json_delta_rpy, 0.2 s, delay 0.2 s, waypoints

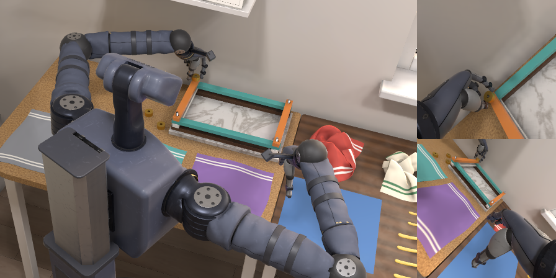R 405 -245 932, 0 0 -100, 74 67 0, 96, tips 15 -12 123, 21 106 124, 4 106 125, -13 107 122, -28 104 102. L 636 271 869, 0 0 -100, -97 -22 0, 4, tips -2 -33 124, 31 -60 126, 7 -44 70, -10 -40 63, -21 -40 57. Base. Camera -674 -733 2144, 59 42 -69, 63 -77 8

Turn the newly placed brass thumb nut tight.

{"right": {"position": {"x": -0.2, "y": 0.1, "z": 0.1}}, "left": {"position": {"x": -0.2, "y": 0.0, "z": -0.1}, "rotation": {"roll": 0.0, "pitch": 0.1, "yaw": 0.0}, "grip": 0.15, "thumb": {"thumb_x": 9.0, "thumb_y": 8.0, "thumb_z": 0.0}, "index": {"index_x": -9.0, "index_y": -7.0, "index_z": 0.0}, "middle": {"middle_x": 0.0, "middle_y": 0.0, "middle_z": 0.1}, "little": {"little_x": -0.5, "little_y": 0.0, "little_z": -0.9}}, "base": {"forward": 0.7, "left": 0.0, "turn_left": 0.0}}
